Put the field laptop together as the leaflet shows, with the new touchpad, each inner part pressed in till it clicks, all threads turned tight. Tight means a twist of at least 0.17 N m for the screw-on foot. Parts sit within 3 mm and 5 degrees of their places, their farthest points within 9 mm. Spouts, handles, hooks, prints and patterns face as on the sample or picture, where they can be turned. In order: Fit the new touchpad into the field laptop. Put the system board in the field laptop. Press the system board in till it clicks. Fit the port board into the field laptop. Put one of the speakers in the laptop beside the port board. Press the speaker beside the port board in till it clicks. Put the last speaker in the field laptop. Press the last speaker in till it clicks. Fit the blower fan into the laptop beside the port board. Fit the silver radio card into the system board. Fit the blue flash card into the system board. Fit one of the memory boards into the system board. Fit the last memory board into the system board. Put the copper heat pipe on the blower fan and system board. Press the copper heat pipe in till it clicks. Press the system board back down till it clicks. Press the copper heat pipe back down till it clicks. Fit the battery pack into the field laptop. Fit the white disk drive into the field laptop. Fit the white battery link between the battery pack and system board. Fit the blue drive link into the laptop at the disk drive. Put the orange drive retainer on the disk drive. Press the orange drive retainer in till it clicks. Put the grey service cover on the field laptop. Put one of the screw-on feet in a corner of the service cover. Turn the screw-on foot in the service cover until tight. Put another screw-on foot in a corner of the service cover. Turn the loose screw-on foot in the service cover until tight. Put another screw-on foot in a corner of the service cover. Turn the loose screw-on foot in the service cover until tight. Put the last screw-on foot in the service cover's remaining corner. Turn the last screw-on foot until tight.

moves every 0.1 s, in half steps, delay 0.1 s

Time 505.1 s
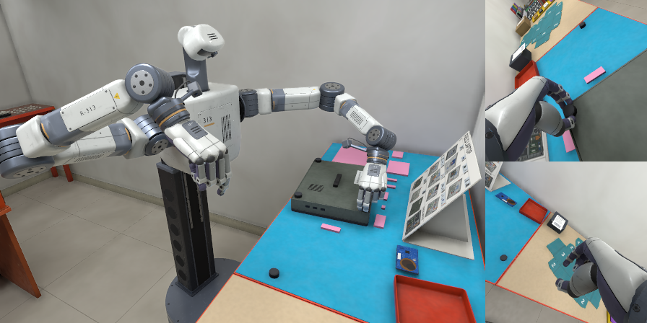C525 R483576381500600500586500449015t515525625i515568625m506543574r490541566l478539560e385558396 L594642461500600500554500584020t515472624i523437625m506438625r490457556l478458551e588576558

L498498501500620500500t501486496m500508496e492516386
L499498503500622500500t501489497i499508498m500507497
L499500503500620500500t500490498i499507498m500506498e475502378
L499500503502622499500t501489497i499508498e466492377
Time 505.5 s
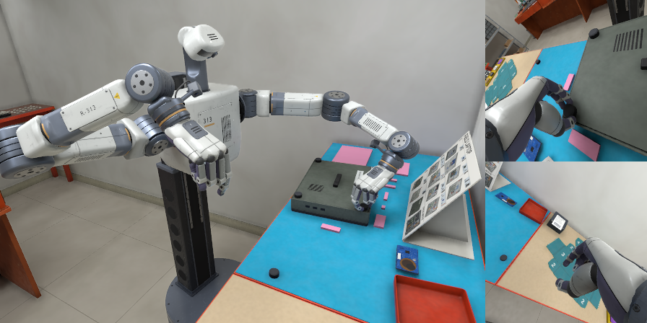C525 R483576381500600500586500449015t515525625i515568625m506543574r490541566l478539560e385558396 L594642461500600500598500522020t515473624i524437625m506438625r490457556l478458551e587580538

L501498502501622497500t500491498i499506498m500505498
L501498502502620499500t501489497i499506498
L502498504500620500500e470486432
L501500502500612500500t501488497i499507498m500507497
